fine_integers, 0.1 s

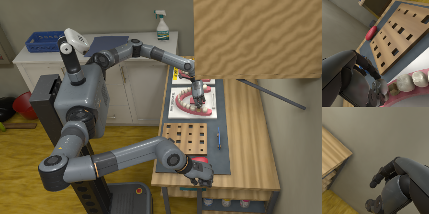R 539 -429 331, 0 -1 -100, 100 -1 0, 13, tips 17 26 123, 25 66 125, 6 44 75, -13 40 67. L 607 232 101, 26 -7 -96, 6 100 -5, 15, tips 16 -24 123, 25 -67 124, 6 -44 67, -13 -40 58. Camera 472 -1009 1270, -6 73 -69, 100 -1 -9
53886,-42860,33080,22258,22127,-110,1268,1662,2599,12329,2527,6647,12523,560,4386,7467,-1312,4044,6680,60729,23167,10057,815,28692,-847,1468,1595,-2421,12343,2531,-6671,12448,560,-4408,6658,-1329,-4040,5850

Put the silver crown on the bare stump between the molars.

53952,-42918,33023,22269,22121,-150,1303,1684,2526,12336,2542,6652,12522,560,4324,7431,-1314,4044,6691,60125,23159,8939,1180,28786,-1001,23,1794,-3509,12139,2438,-5655,12180,560,-4408,6358,-1329,-4140,5750
